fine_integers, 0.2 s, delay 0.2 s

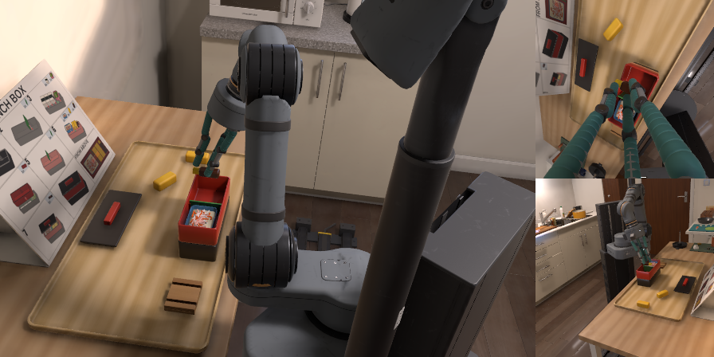R 497 -78 976, 29 20 -94, 13 -98 -17, 25. Base. Camera -215 601 1672, 50 -63 -59, -75 -66 7
49675,-7775,97562,-29170,-1536,-4451,2458,0,0,0

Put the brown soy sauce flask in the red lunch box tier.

48844,-7899,96086,-29195,-1395,-4337,2170,-2,4,2
